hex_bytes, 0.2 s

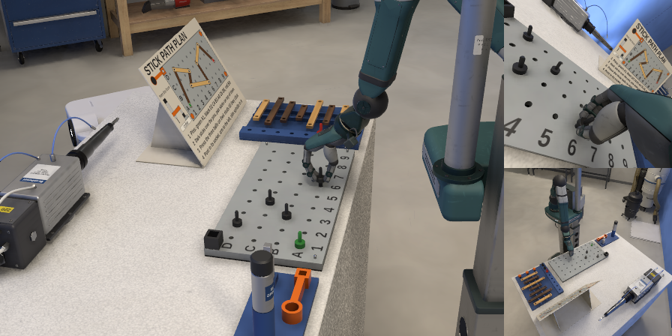R 134 826 1426, 2 100 1, -86 2 51, 13, tips 14 33 124, 24 60 125, 7 61 126. Base. Camera 1774, -2 49 87, 100 4 0

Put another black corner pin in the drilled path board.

80080082E7F57FF7FEFFF800800800800800800800800800800800800
